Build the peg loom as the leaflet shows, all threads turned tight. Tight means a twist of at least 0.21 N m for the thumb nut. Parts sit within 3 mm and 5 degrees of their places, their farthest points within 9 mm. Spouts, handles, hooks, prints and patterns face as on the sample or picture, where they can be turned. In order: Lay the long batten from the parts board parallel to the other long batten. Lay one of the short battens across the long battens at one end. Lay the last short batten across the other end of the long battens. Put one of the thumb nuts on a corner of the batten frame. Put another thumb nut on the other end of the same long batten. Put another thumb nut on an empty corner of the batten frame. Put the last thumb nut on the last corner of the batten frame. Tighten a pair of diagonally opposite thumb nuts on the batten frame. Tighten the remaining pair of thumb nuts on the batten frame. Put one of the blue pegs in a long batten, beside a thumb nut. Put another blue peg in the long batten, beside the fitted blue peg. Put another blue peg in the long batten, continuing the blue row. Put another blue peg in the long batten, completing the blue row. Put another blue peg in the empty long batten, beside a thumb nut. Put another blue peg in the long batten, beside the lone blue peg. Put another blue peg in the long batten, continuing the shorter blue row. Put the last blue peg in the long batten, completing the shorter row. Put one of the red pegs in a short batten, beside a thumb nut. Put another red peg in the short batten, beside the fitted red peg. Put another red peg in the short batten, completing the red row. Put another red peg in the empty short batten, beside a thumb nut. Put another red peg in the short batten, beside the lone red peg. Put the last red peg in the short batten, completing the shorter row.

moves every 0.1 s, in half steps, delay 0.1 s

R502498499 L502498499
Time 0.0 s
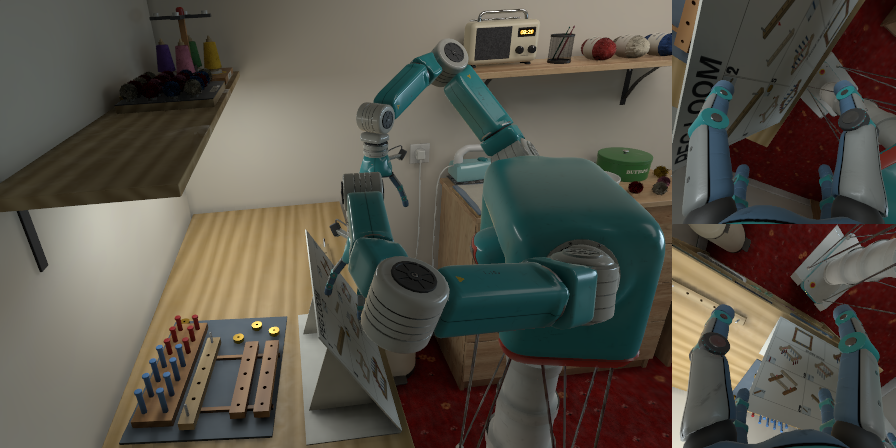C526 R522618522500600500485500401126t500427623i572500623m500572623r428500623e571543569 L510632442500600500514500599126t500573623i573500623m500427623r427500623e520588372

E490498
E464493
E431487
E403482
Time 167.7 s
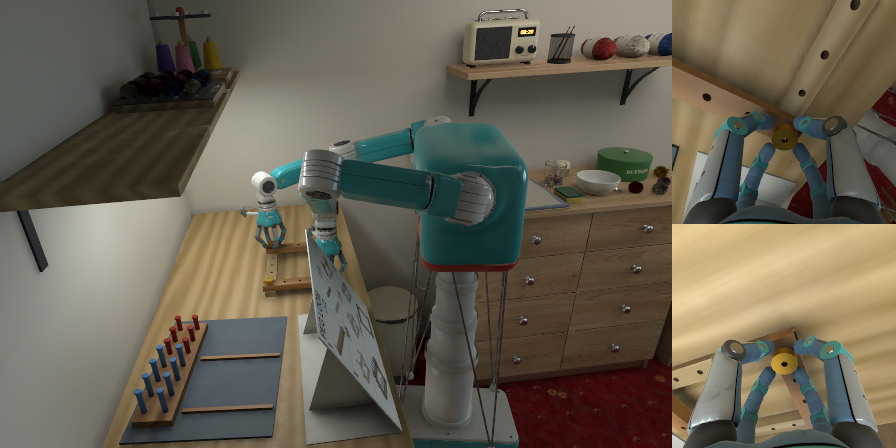C526 R438684600500600500581500559034t500477623i523500623m500524623r477500623e504621628 L488685546500600500511500599033t500523623i524500624m500477623r477500623e491587489

R502496499501392502500 L502496499500396500500e504486515
R502498499498392501500 L503498501500396500500
R501498502498392501500 L501498502498398501500
R501498502498390501500 L502498499500396500500
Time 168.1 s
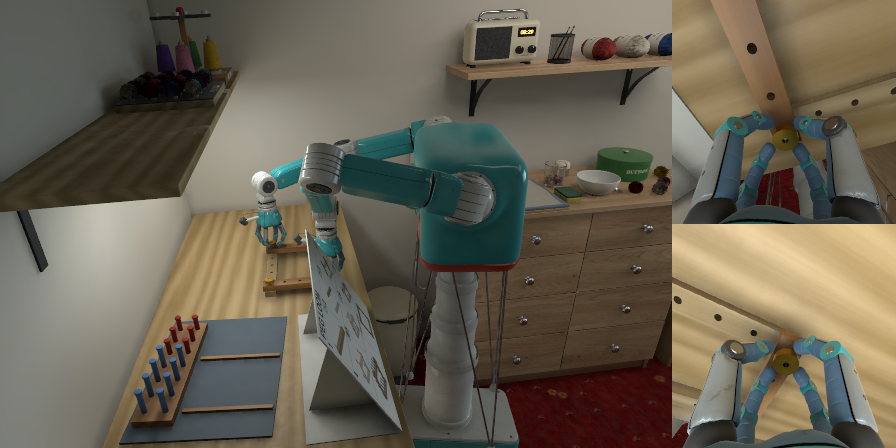C526 R438684600500600500514500599034t500477623i523500623m500524623r477500623e504620628 L488685546500600500439500579033t500523623i524500624m500477623r477500623e491584492

R502496499501390502500 L502496499500396500500
R504496498501392502500 L502496499500396500500e508482518
R502496499498392501500 L502498499500396500500
R501498502498392501500 L502498499500398500500
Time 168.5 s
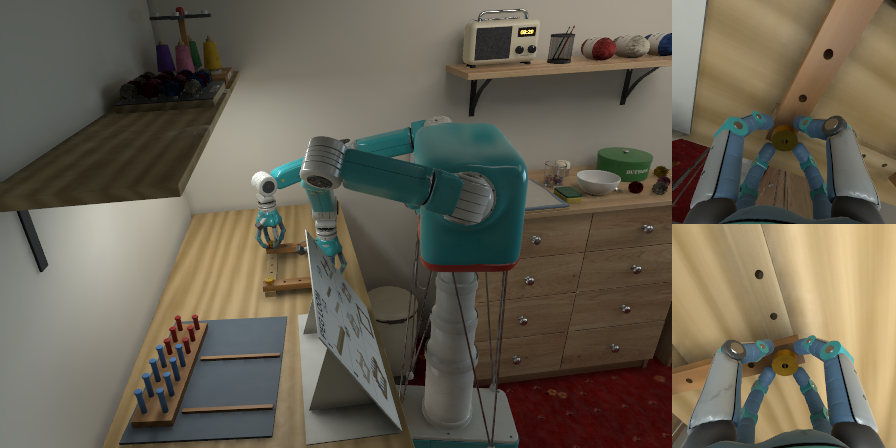C526 R438684600500600500438500578034t500477623i523500623m500524623r477500623e504620628 L488685546500600500401500514033t500523623i524500624m500477623r477500623e493581495

R502496499499392503500 L502498499500398500500
R502496499499392503500 L500496500500396500500
R502496499500398500500 L501496502500396500500
R502496499500436500500 L502498499500396500500
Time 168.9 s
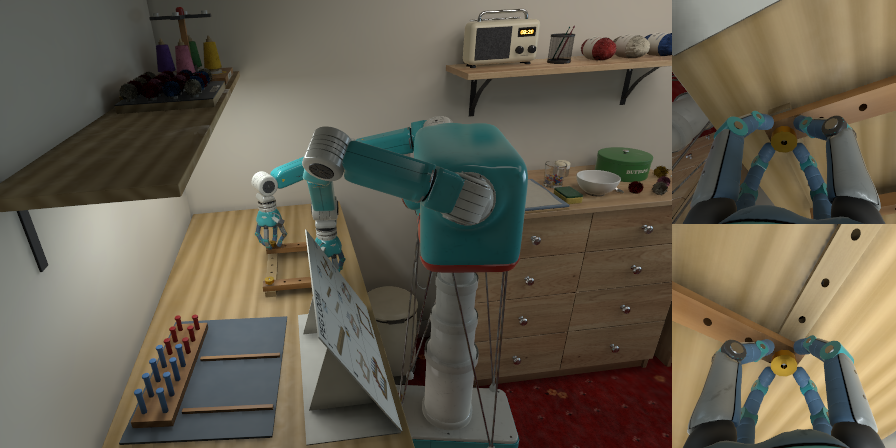C526 R438684600500600500400500510034t500477623i523500623m500524623r477500623e504620628 L488685546500600500419500441033t500523623i524500624m500477623r477500623e494577499

R502496499500476500500 L502498499500404500500
L503498501500440500500
L502496499500478500500
hold
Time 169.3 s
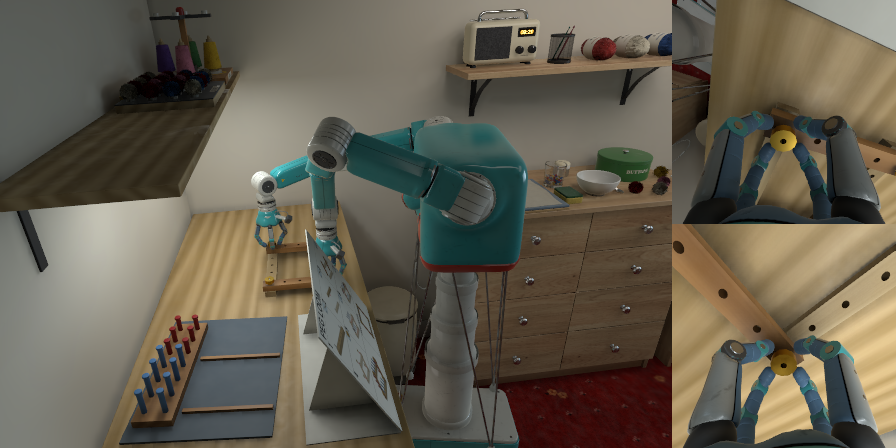C526 R438684600500600500402500481034t500477623i523500623m500524623r477500623e504619627 L487685546500600500470500404033t500523623i524500624m500477623r477500623e497574503

L502498499
Rt500504500i496500500m500496500r503500500 Lt500496500i495500500m500504500r504500500
R502498499t500505500i495500500m500495500r504500500 Lt500495500i494500500m500505500
R502498499500502500500t500505500i495500500 L503498501t500495500i494500499m500505500r505500500
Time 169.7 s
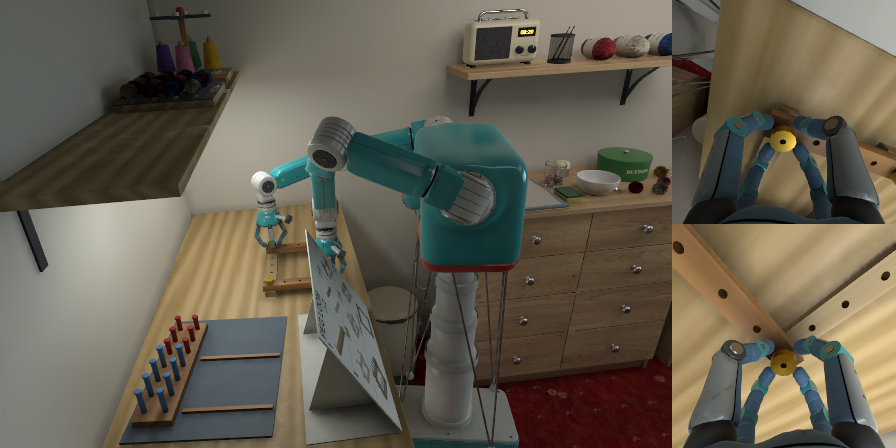C526 R438684600500600500402500481033t500477623i523500623m500523623r477500623e504619627 L488685546500600500472500404032t500523623i524500624m500477623r477500623e497574503

Rt500505500i495500500m500495500r504500500 Lt500495500i494500499m500505500r505500500
R500498500500500500500t500505500i495500500m500495500r499500500 L503498501t500495500i494500500m500500499r505500500
Rt500501500i495500500m500499500r499500500 Lt500499499i498500499m500502499r502500499
R502498499501506502500t500506497i493500497m500493497r507500497 L503498501500506500500t500489494i484500492m500517492r516500492
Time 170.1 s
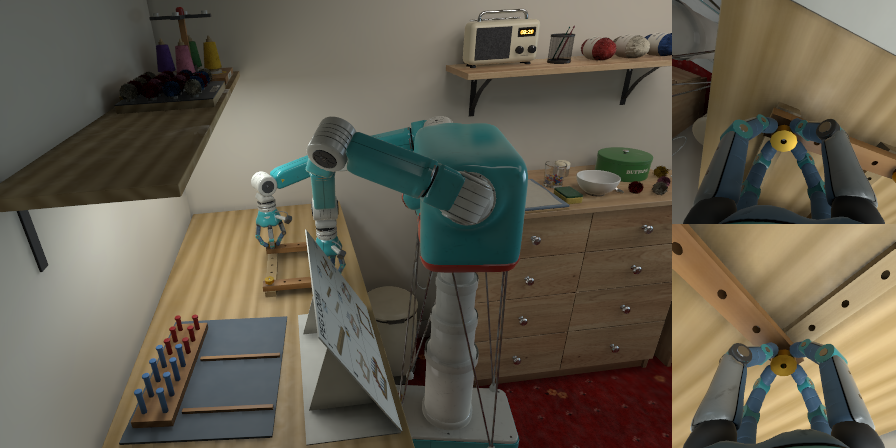C526 R438684600501600500402501481023t500482624i518500623m500519624r480500623e504619627 L488685546500600500472500404024t500518624i518500624m500481624r481500624e497574503

R503498501500544500500t500517491i479500488m500478488r523500489 L503498501500542500500t500480487i471500480m500530481r529500481
R503498501500586500500t500521487i474500482m500472482r529500483 L503498501500582500500t500474482i464500472m500536473r536500472
R502498499502604499500t500520488r526500484e504506498 L502496499500600500500i466500473r534500473
R502496499502608499500i474500482m500472482r526500484 L500496500500604500500m500534474r534500474
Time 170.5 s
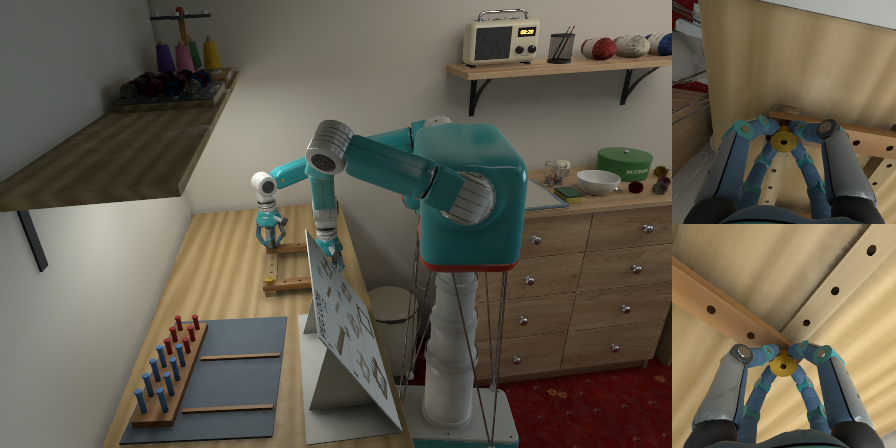C526 R438685600500600500401500513020t500484623i515500623m500517623r482500622e504620628 L488686546500600500444500417020t500516622i516500622m500483622r483500622e495576501

R503496501499610498500t500520488r527500484 L500496500501604502500t500476484
R503496501499610498500i473500482m500471481r528500483 L500496500501604502500
R502496499500608500500t500521487i473500481m500471480 L503496501500604500500
R504496498502608499500i472500481m500470480r529500482 L503496501500602500500
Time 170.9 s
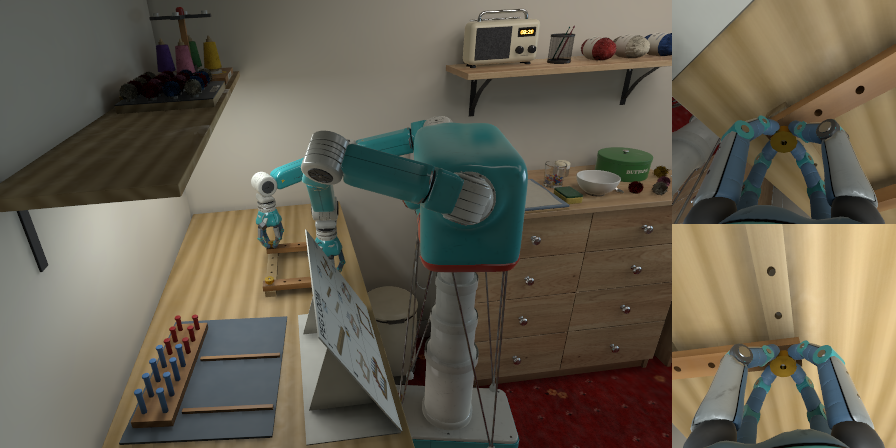C526 R438685600500600500441500581020t500484623i515500622m500517623r482500622e504620627 L488686546500600500402500480019t500516622i516500622m500483622r483500622e493580496

R504496498502610499500t500522486i472500480m500469479r529500481 L503496501500602500500
R504496498500610500500t500523485i470500478m500468477r531500479 L502496499501604502500e496510491
R504496498500608500500t500525482i467500474m500465473r534500475 L500496500501604502500
R502496499499608498500t500526482e500508496 L500494500500604500500
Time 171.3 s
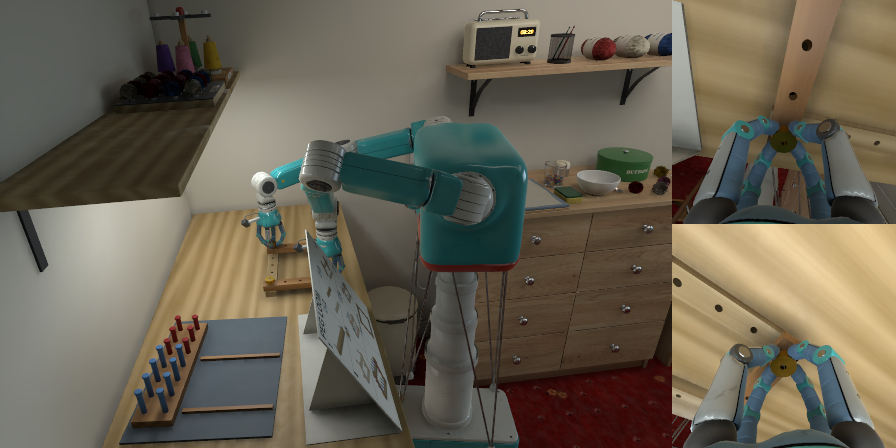C526 R438685600500600500518500598020t500484623i515500622m500517623r482500622e504620628 L488686546500600500415500553019t500516622i516500622m500483622r483500622e492583493

R501496497499610498500 L501496502500604500500
R503496497502610499500t500525483 L501496502500604500500
R504496498502608499500 L503496501500604500500
R503496497499608498500 L502496499502604499500e498506490
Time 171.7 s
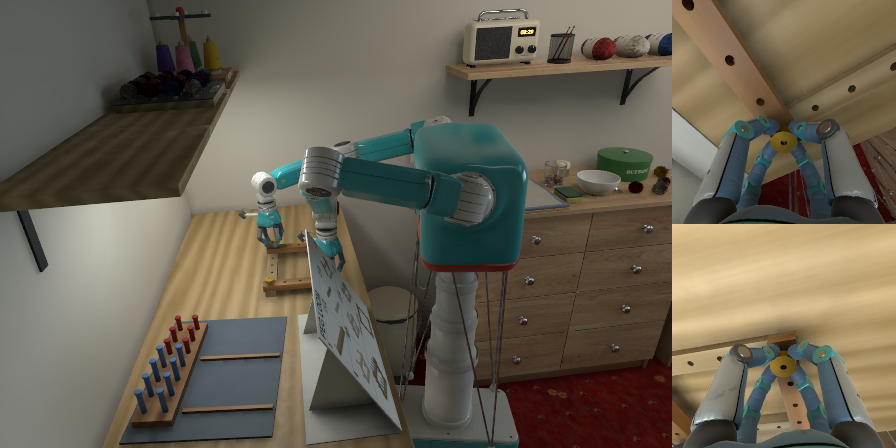C526 R438685600500600500584500555019t500485622i515500622m500517623r482500622e504622627 L488686546500600499476501597019t500516622i516500622m500483622r483500622e491586491

R503496497499608498500 L500496500502604499500
R504496498502610499500 L501496502501604502500
R504496498502610499500 L501496502501604502500
R504496498499610498500 L501496502500604500500
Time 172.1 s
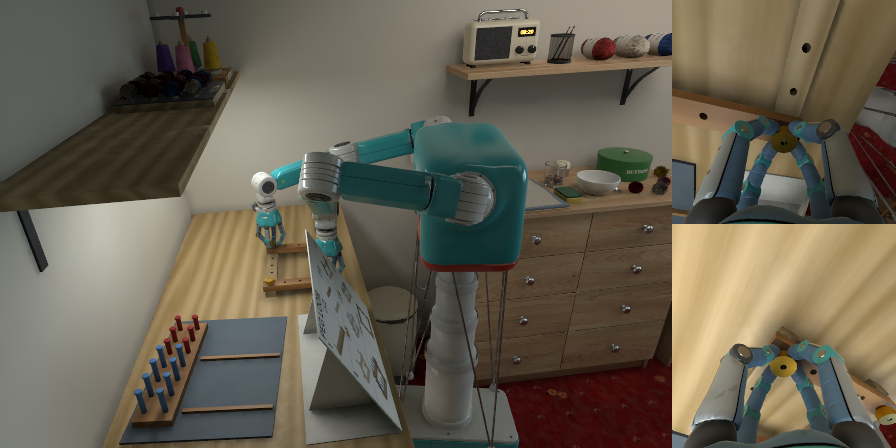C526 R438685600500600500597500478019t500484622i515500622m500517623r482500622e504622627 L488686546500600500551500586019t500516622i516500622m500483622r483500622e490588489

R503496497499608498500 L500496500500604500500
R503496497500608500500 L500496500500604500500e499504498
R503496497502608499500 L503496501500604500500
R504496498501610497500e505510496 L501496502500604500500
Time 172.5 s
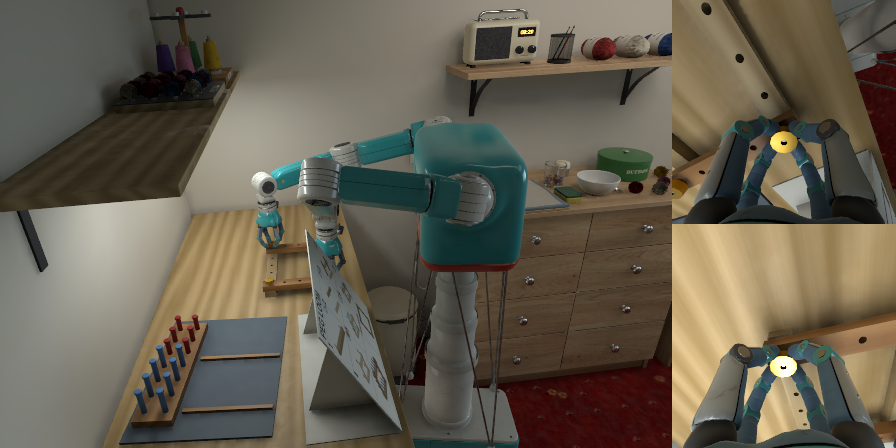C526 R438685600500600500551500414019t500484622i515500622m500517623r482500622e505622628 L488686546500600500597500526019t500516622i516500622m500483622r483500622e490590487

R504496498499610498500 L501496502500604500500
R504496498500608500500 L501496502500604500500
R502496499502608499500 L503496501500604500500
R504496498499602498500 L502496499500602500500e500500500
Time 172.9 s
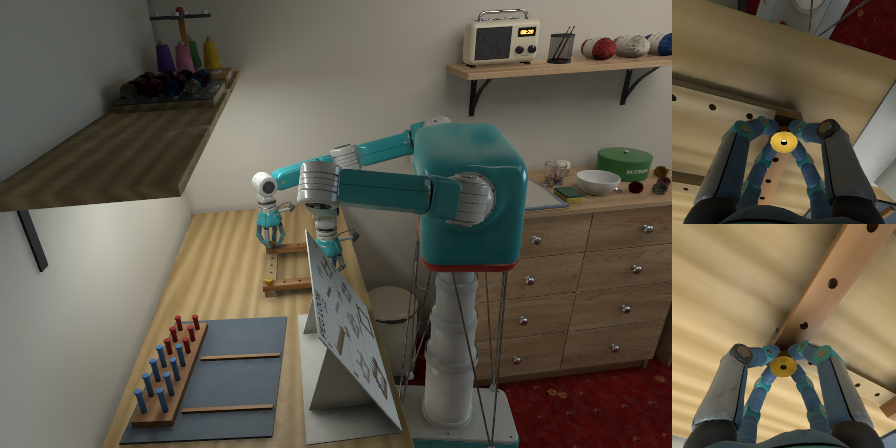C526 R438685600500600500473500404019t500484622i515500622m500517623r482500622e505624628 L488686546500600500587500451019t500516622i516500622m500483622r483500622e490592486

R504496498499564498500 L502496499500604500500
R503496501500524500500 L503496501500596500500
L503496501500560500500
L501496502500522500500
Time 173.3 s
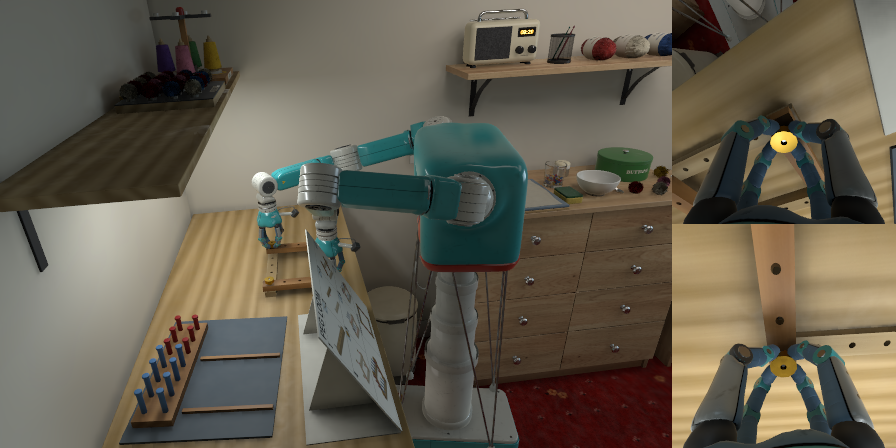C526 R438685600500600500431500428019t500485622i515500622m500517623r482500622e505624627 L488686546500600500531500405019t500516622i516500622m500483622r483500622e489593486

hold
hold
Rt500520488i473500482m500471481r527500483 Lt500481489i473500482m500527483r527500482
R502494499500492500500t500507497i490500495m500489495r510500496 L502494499501492502500t500493497i490500496m500510496r510500496
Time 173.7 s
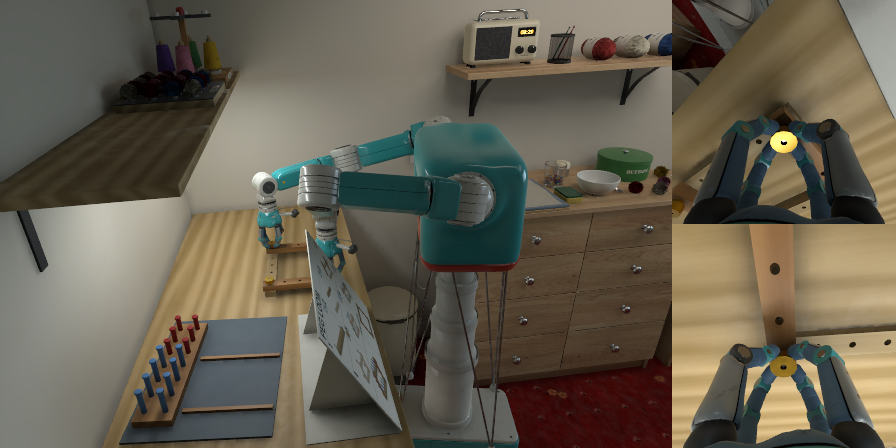C526 R438685600500600500431500428019t500485622i515500622m500517623r482500622e505624627 L488686546500600500521500402019t500516622i516500622m500483622r483500622e489593486

R502494499500454500500t500499500i501500500m500501500r499500500 L502494499501454502500t500501500i501500500m500499500r499500500
R502496499498414501500t500498500i502500500m500502500r498500500 L502496499500414500500t500502500i502500500m500498500r498500500
R502496499498396501500t500497500i503500500m500503500r497500500 L502496499500394500500t500503499i502500499m500497499r497500499e501492508
R502496499499392503500t500497500i503500500m500504500r497500500 L502496499500390500500t500503499i502500499
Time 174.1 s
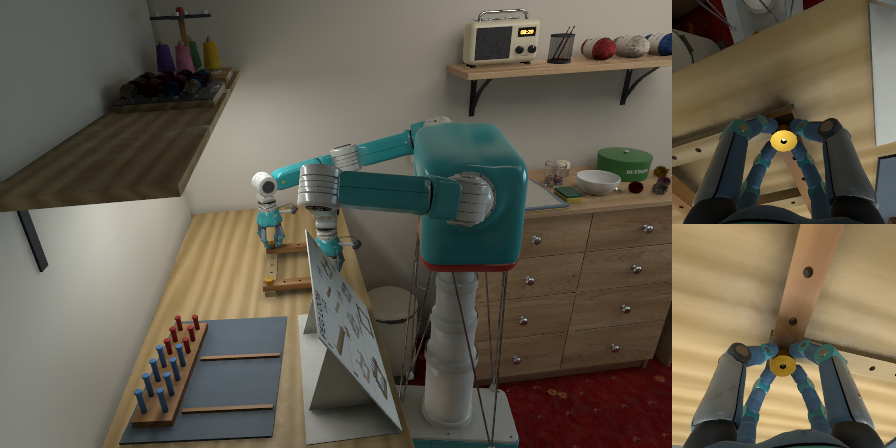C526 R438685600500600500467500406025t500481623i517500623m500519623r479500623e505624627 L488686546500600500560500420025t500519623i519500623m500480623r481500623e489593486

R502496499499390503500t500496500i506500500m500504500r496500500 L502496499500390500500m500498500r498500500
R502498499499390503500t500496499r496500500 L502498499500388500500i501500500m500499500e501494502
R500496500501390502500r499500500 L502498499500390500500t500501501i502500501m500498501r498500501
R501496502501392502500t500499500 L503498501500390500500t500501501i503500501e502490504
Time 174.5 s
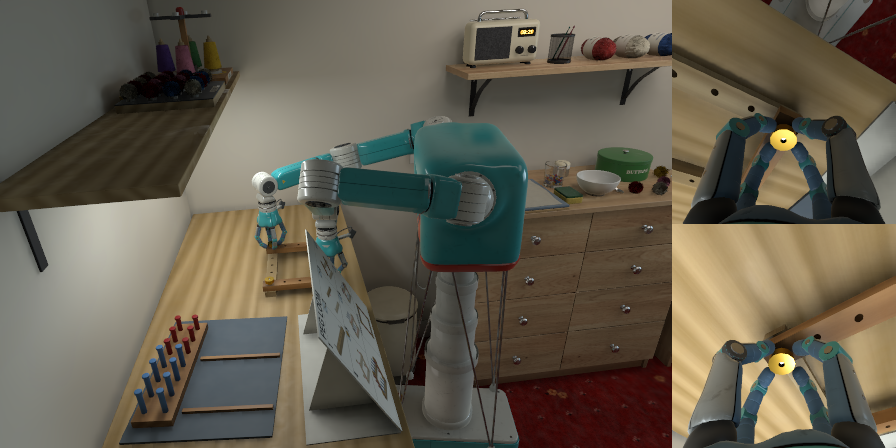C526 R438685600500600500545500411033t500477623i522500623m500523623r475500623e505623628 L488686546500600500599500489029t500521622i521500622m500479622r479500622e490591487

R503496501498392501500 L503498501502390499500t500501501
R503498501498392501500 L502498499500390500500t500501500m500499500r499500500
R502498499499390503500 L502498499500390500500t500501500m500499500r499500500e502488506
R502496499499390503500 L502496499500390500500r499500500
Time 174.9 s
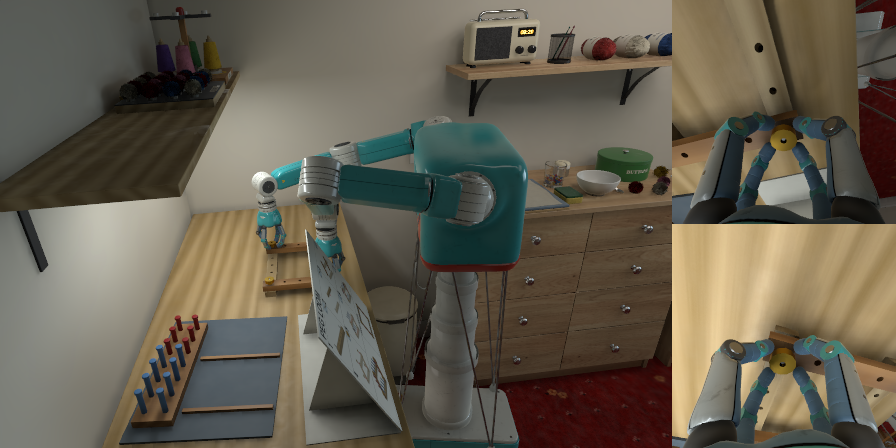C526 R438685600500600500596500471034t500476623i524500623m500524623r476500623e505622628 L488686546500600500576500565032t500523623i523500623m500477623r477500623e490589488

R503496501501390502500 L502496499500390500500
R503496501501392502500 L502498499500390500500
R502498499498392501500 L502498499500388500500e503490512
R500496500498392501500 L503496501500390500500
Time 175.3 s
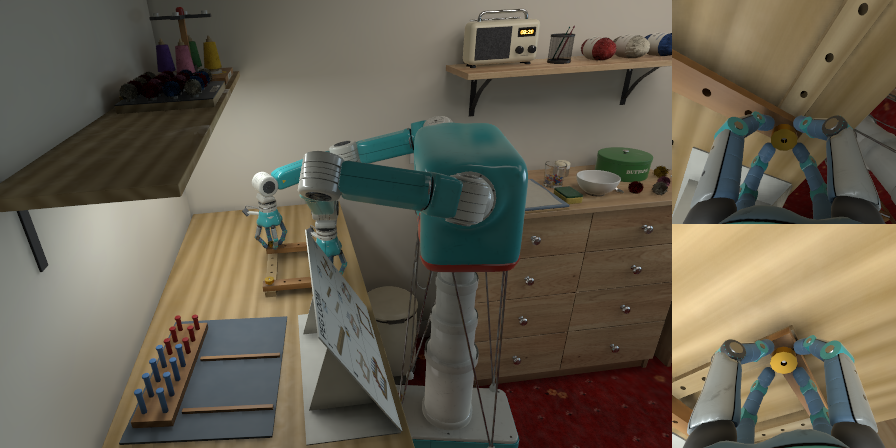C526 R439685600500600500587500550034t500476623i524500623m500524623r476500623e504621628 L488686546500600500504500600033t500523623i523500623m500477623r477500623e490587489

R502496499499390503500 L501496502501390502500
R502496499499390503500 L502498499500390500500
R502498499500392500500 L502498499500390500500e505486517
R502496499500392500500 L502496499500390500500
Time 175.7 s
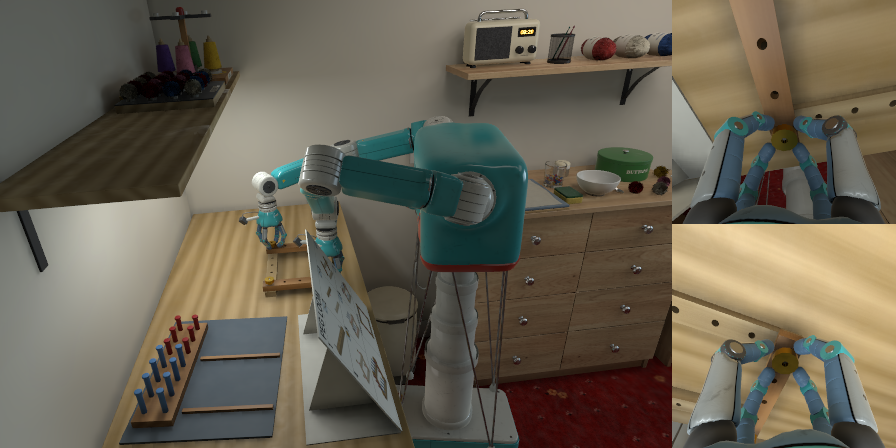C526 R438685600500600500524500597034t500476623i524500623m500524623r476500623e504621628 L488686546500600500429500571033t500523623i523500623m500477623r477500623e491585491

R502496499499390503500 L502496499500390500500
R501496502499390503500 L502498499500390500500
R503498501498392501500 L502498499500388500500
R502498499498392501500 L502498499500388500500e509478522
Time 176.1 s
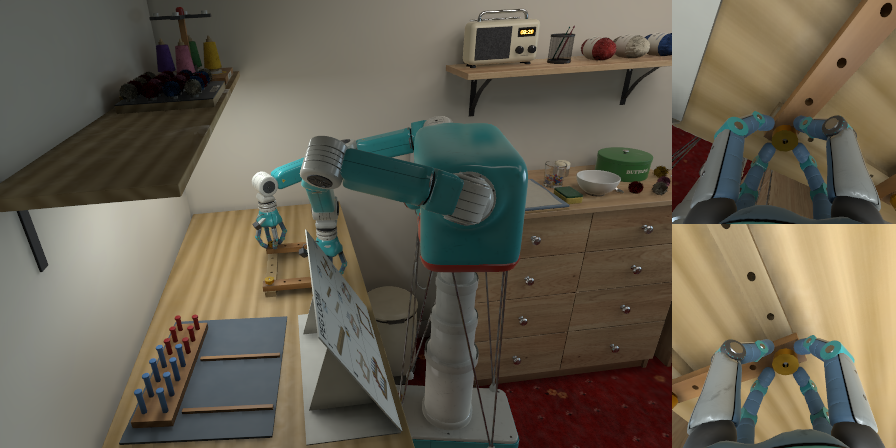C526 R438685600500600500446500584034t500476623i524500623m500524623r476500623e504620628 L488686546500600500400500497033t500523623i523500623m500477623r477500623e492581494

R502496499499390503500 L502498499500390500500
R502496499501390502500 L501496502500390500500
R503498501501392502500 L502496499500390500500
R502498499500398500500 L502496499500398500500
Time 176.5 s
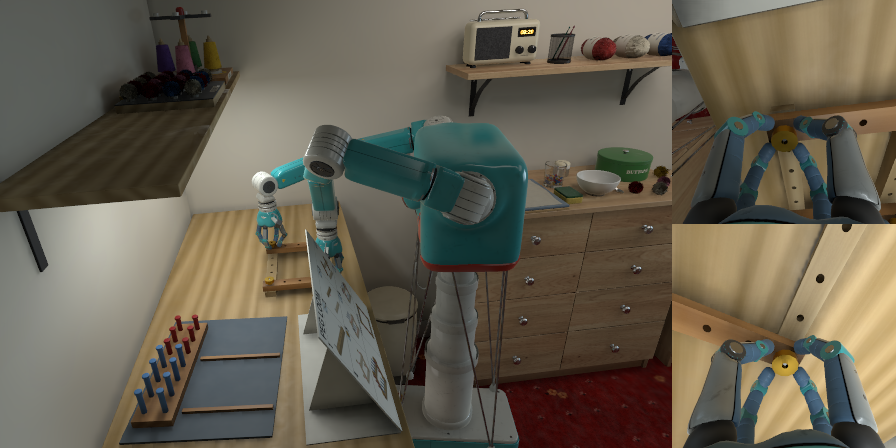C526 R438685600500600500402500518034t500476623i524500623m500524623r476500623e504620628 L488686546500600500435500424033t500523623i523500623m500477623r477500623e494577499

R503496501500436500500 L502498499500436500500
R502496499500476500500 L502498499500476500500
hold
hold
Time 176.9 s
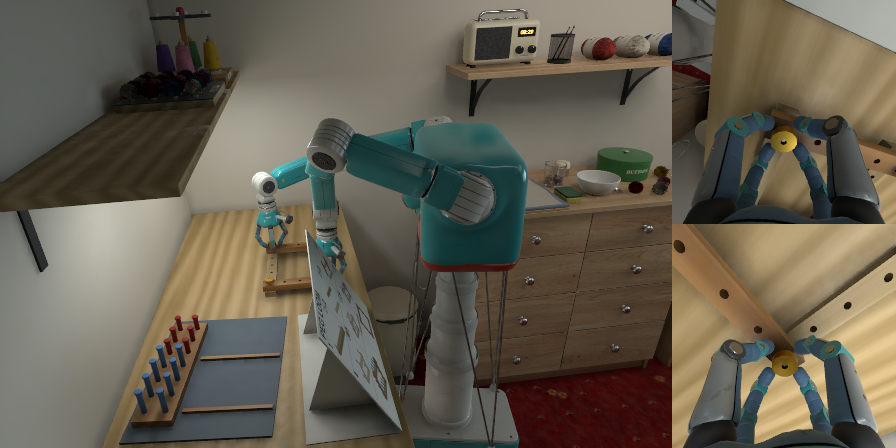C526 R438685600500600500402500480034t500476623i524500623m500524623r476500623e504620628 L488686546500600500468500405033t500523623i523500623m500477623r477500623e496575502

Rt500504500i496500500m500496500r503500500 L501496502t500497500i496500500m500504500r504500500
R499496498t500505500m500495500r504500500 L502498504t500496500i495500500
Rt500505500i496500500m500495500 Lt500496500i495500500m500504500r505500500
Rt500505500i495500500m500495500r504500500 Lt500496500i495500500m500505500r505500500
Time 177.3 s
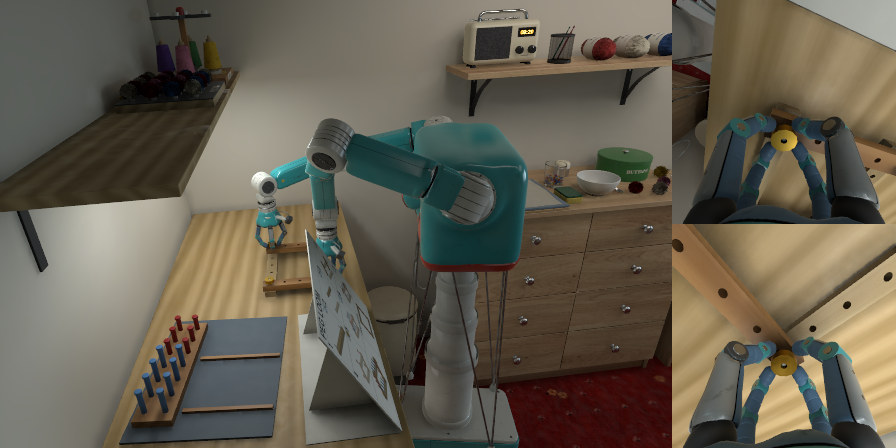C526 R438685600500600500402500480027t500480623i521500623m500521623r478500623e504620627 L488686546500600500468500405027t500520623i520500623m500480623r480500623e496575502

Rt500505500m500495500r504500500 Lt500496500i495500500r505500500
R501496502500508500500t500499500i495500500m500497500r499500500 L502496499500508500500t500501500i499500500m500505500r501500500
R500496500500546500500t500499499i495500500m500500499r499500500 L502496499500542500500t500495498i492500496m500507497r508500496
R502498499500586500500t500507497i493500497m500491496r508500497 L502498499500580500500t500485492i477500487m500522488r523500487
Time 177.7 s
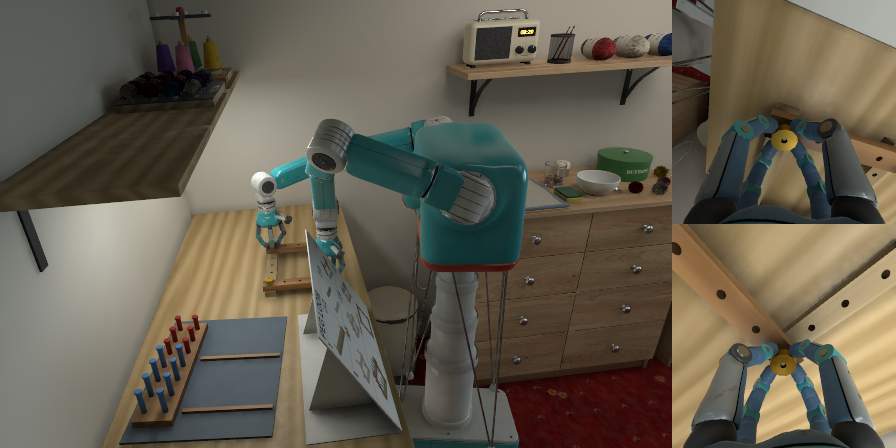C526 R438684600500600500401500486024t500481624i517500624m500518624r479500623e504619627 L488685546500600500462500407024t500519623i518500624m500482624r481500624e496575502

R503498501500604500500t500518492i481500489m500478488r523500489 L502498499500600500500t500475485i466500475m500532476r534500476
R503496501502608499500t500523488i474500482m500471482r530500482e503508501 L500496500500604500500t500474483i464500472m500535473r536500473
R503496501502610499500t500521488m500471482r528500483 L501496502500602500500m500534473r535500473
R502496499500610500500 L503496501501602502500
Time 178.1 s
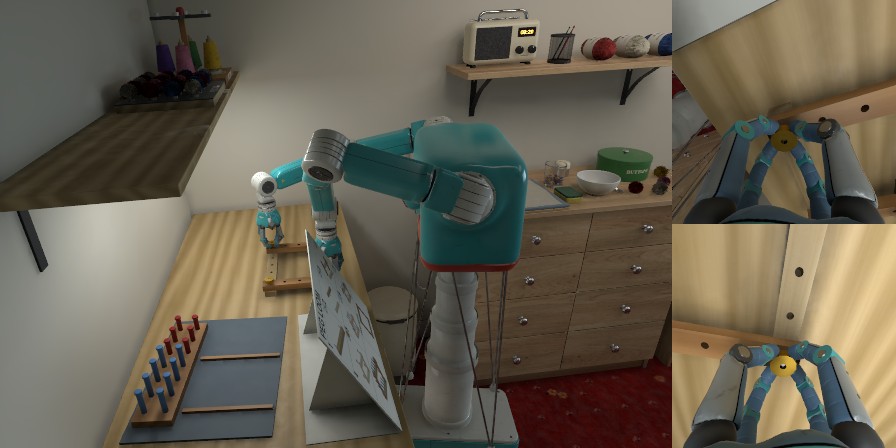C526 R438685600500600501419500559020t500484623i515500622m500517623r481500623e504620627 L488686546500600500410500456019t500517622i516500623m500484622r484500622e494579497

R504496498500608500500m500471481r528500483 L503496501501602502500
R504496498499608498500t500521488i474500483m500470481r529500482 L503496501500604500500t500476484
R504496498499610498500t500522486i472500480m500468478r531500480 L500496500500604500500
R503496497500610500500t500525484i469500477m500465475r533500477 L500496500500602500500e496510491
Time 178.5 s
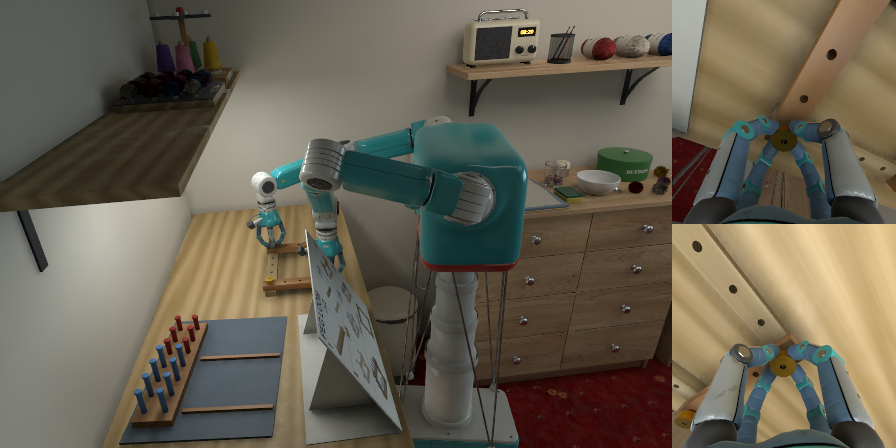C526 R438685600500600500487500599020t500484623i515500622m500517623r481500623e504621627 L488686546500600500405500530019t500517622i516500623m500484622r484500622e492583494

R503496497502610499500t500526482i467500473m500463471r535500473 L501496502501602502500
R503496497499608498500 L501496502501604502500
R504496494499608498500 L500496500500604500500
R505496496499608498500 L501496502500602500500
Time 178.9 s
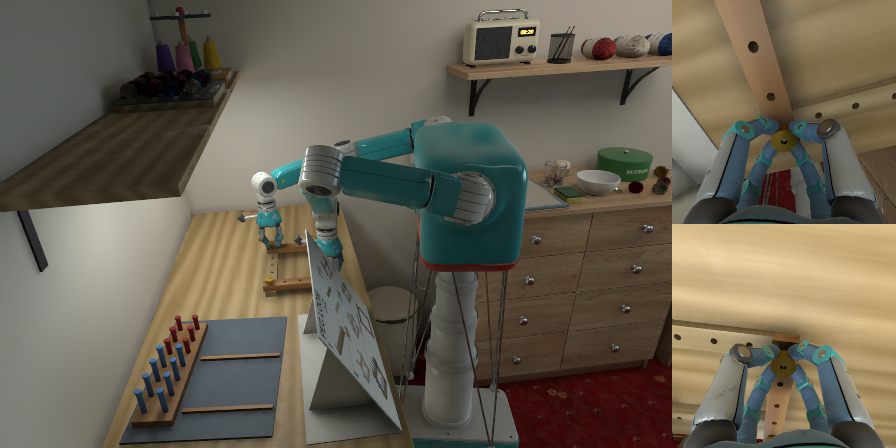C526 R438685600500600500563500578019t500484623i515500622m500517623r482500622e504621627 L488686546500600500452500588019t500517622i516500623m500484622r484500622e491585491

R505496496502608499500 L501496502500604500500
R505496496502610499500 L501496502500604500500e498508496
R502496495499610498500 L501496502502602499500
R503496497499608498500 L501496502502602499500
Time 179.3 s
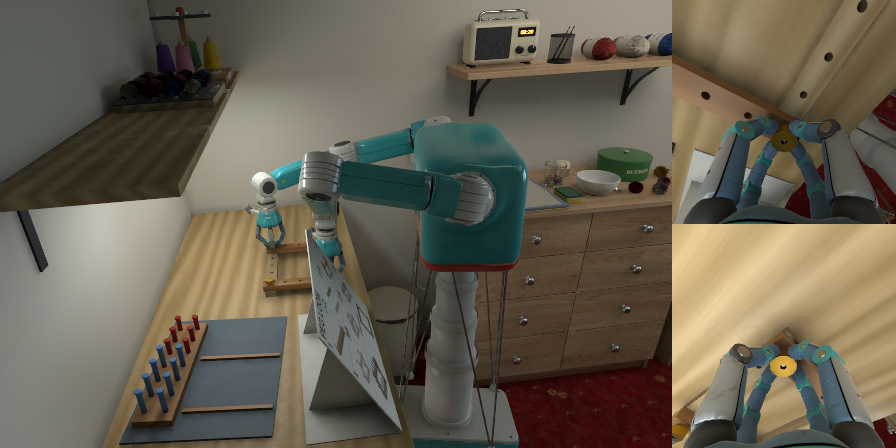C526 R438685600500600501600500508019t500484623i515500622m500517623r482500622e504621628 L488686546500600499526501597019t500517622i516500623m500484622r484500622e490588489

R505496496499608498500 L501496502501604502500
R505496496499610498500e500510500 L501496502501604502500
R503496497501608497500 L501496502500602500500e500500500
R503496497501608497500 L500496500500604500500
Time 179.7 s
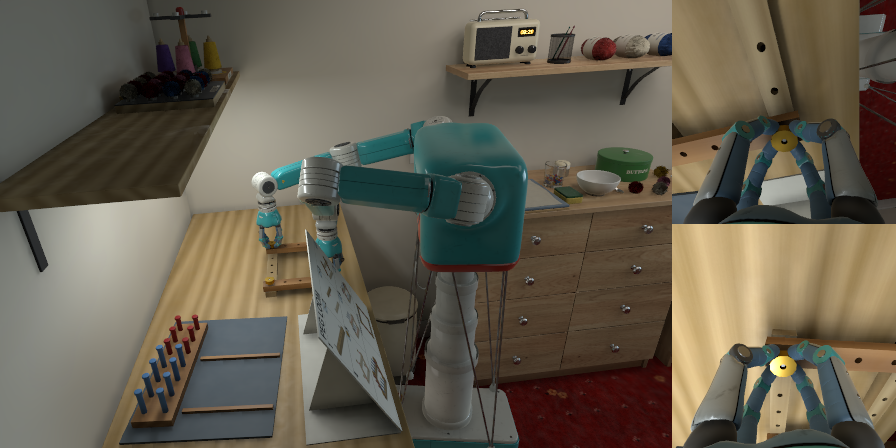C526 R438685600500600500574500433019t500484623i515500622m500517623r482500622e505622628 L488686546500600500586500552019t500517622i516500623m500484622r483500622e490590488

R503496497502610499500 L500496500500604500500
R504496498500610500500 L503496501500604500500
R504496498500608500500 L503496501500602500500
R504496498499608498500 L503496501500602500500
